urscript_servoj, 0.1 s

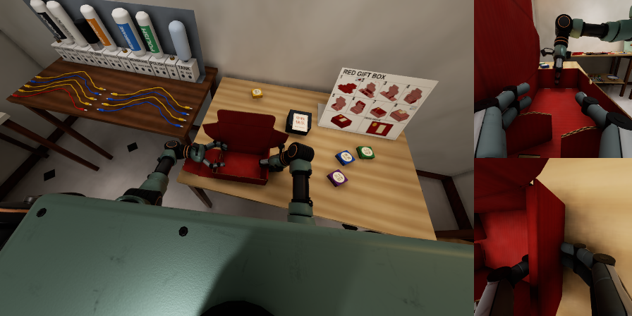R joints 0 -9 97 14 -89 90, 451 -95 28, 14 40 -91, 3 -92 -40, 22, tips 0 -20 144, 12 19 146, -12 19 146. L joints 14 12 53 97 -94 -28, 457 113 87, 3 -100 -6, -100 -3 -9, 69, tips 0 44 146, 12 -44 147, -12 -42 147. Torso joints 756. Base. Camera 112 6 739, 46 6 -89, 12 -99 0
servoj([0.0062, -0.1647, 1.6919, 0.2445, -1.5513, 1.5693]) # right
rq_move(210) # right
set_thumb([0.000, -0.020, 0.144]) # right
set_index([0.012, 0.019, 0.146]) # right
set_middle([-0.012, 0.019, 0.146]) # right
servoj([0.2411, 0.2076, 0.9224, 1.6931, -1.6413, -0.4890]) # left
rq_move(115) # left
set_thumb([0.000, 0.044, 0.146]) # left
set_index([0.012, -0.044, 0.147]) # left
set_middle([-0.012, -0.042, 0.147]) # left
set_torso([0.756])
set_base([0.000, 0.000, 0.0000])

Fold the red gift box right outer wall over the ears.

servoj([0.0130, -0.1690, 1.6811, 0.2463, -1.5484, 1.5697]) # right
rq_move(238) # right
set_thumb([0.000, -0.020, 0.143]) # right
set_index([0.012, 0.015, 0.145]) # right
set_middle([-0.012, 0.016, 0.145]) # right
servoj([0.2596, 0.2052, 0.8539, 1.6941, -1.6513, -0.5046]) # left
rq_move(111) # left
set_thumb([0.000, 0.045, 0.145]) # left
set_middle([-0.012, -0.044, 0.147]) # left
set_torso([0.755])
set_base([0.000, 0.000, 0.0005])
